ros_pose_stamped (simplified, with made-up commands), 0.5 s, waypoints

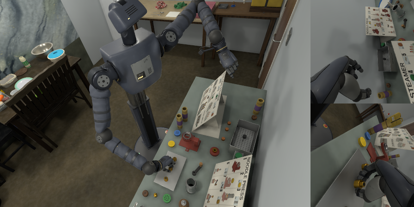R 446 -148 831, 36 19 -91, -47 88 0, 19, tips 14 26 124, 24 60 125, 6 60 125, -10 40 64, -22 39 58. L 399 399 1241, 22 36 -91, -85 53 0, 32, tips 15 -15 124, 15 -79 126, 6 -43 74, -10 -41 66, -22 -39 59. Base. Camera 850 -358 1963, -59 31 -74, 60 78 -15
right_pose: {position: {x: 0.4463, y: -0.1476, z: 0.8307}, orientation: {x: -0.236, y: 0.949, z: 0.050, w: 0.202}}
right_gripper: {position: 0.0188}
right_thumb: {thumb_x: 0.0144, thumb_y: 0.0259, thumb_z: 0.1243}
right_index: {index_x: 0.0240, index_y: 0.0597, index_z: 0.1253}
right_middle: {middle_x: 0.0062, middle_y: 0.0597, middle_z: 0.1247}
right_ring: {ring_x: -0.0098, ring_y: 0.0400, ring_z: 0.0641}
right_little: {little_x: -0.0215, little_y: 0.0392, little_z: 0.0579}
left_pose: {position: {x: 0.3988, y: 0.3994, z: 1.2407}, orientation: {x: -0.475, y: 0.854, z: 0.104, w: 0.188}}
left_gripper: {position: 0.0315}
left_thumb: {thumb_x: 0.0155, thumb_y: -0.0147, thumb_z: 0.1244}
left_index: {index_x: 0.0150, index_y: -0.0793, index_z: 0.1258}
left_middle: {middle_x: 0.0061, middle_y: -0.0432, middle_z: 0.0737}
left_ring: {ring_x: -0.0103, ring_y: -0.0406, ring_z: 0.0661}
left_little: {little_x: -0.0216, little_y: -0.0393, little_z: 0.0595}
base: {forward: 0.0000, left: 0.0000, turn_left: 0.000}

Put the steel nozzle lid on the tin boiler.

right_pose: {position: {x: 0.4491, y: -0.1872, z: 0.8943}, orientation: {x: -0.148, y: 0.967, z: 0.031, w: 0.204}}
right_gripper: {position: 0.0032}
right_thumb: {thumb_x: 0.0170, thumb_y: 0.0484, thumb_z: 0.1173}
right_index: {index_x: 0.0220, index_y: 0.0483, index_z: 0.1215}
right_middle: {middle_x: 0.0056, middle_y: 0.0481, middle_z: 0.1202}
right_ring: {ring_x: -0.0097, ring_y: 0.0399, ring_z: 0.0586}
right_little: {little_x: -0.0204, little_y: 0.0402, little_z: 0.0544}
left_pose: {position: {x: 0.3990, y: 0.3995, z: 1.2407}, orientation: {x: -0.475, y: 0.853, z: 0.104, w: 0.188}}
left_gripper: {position: 0.0314}
left_thumb: {thumb_x: 0.0158, thumb_y: -0.0146, thumb_z: 0.1244}
left_index: {index_x: 0.0150, index_y: -0.0792, index_z: 0.1258}
left_middle: {middle_x: 0.0061, middle_y: -0.0433, middle_z: 0.0733}
left_ring: {ring_x: -0.0103, ring_y: -0.0406, ring_z: 0.0662}
left_little: {little_x: -0.0215, little_y: -0.0395, little_z: 0.0597}
